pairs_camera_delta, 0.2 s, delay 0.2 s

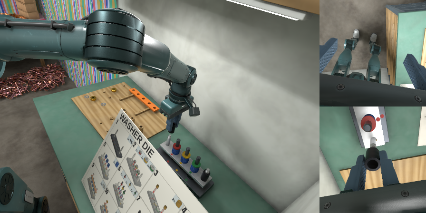R 46 69 697, -12 78 62, -74 34 -57, 23. L -703 -344 620, -12 78 62, 94 -12 33, 110. Base. Camera 637, 12 -78 -62

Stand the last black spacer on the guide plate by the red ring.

R: position x=-4 y=+22 z=+17 grip=-9 | L: position x=+0 y=+0 z=+0 | base forward=+0 left=+0 turn_left=+0.0
